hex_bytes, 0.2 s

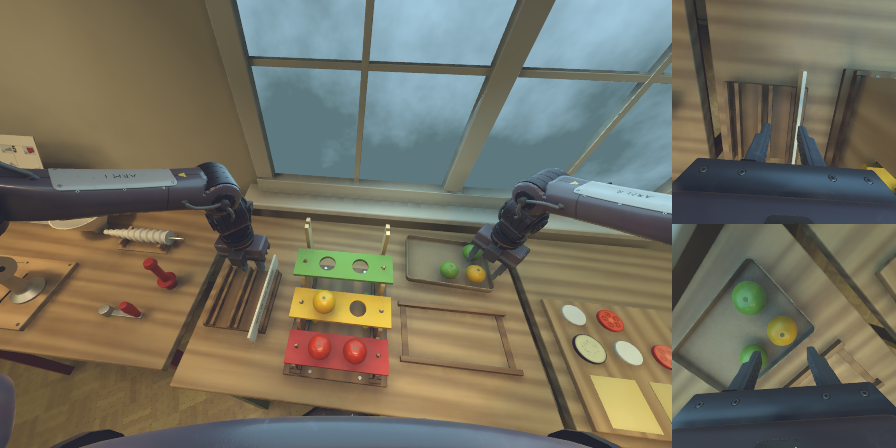R 402 628 372, 0 100 0, 66 0 -75, 61. L -219 604 354, 0 100 0, 99 0 -13, 36. Base. Head 0 50. Camera 724, 0 77 64, 100 0 0

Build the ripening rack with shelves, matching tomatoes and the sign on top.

8CF84786F7FB7EA87A716802804800800800800ACD800800800800800
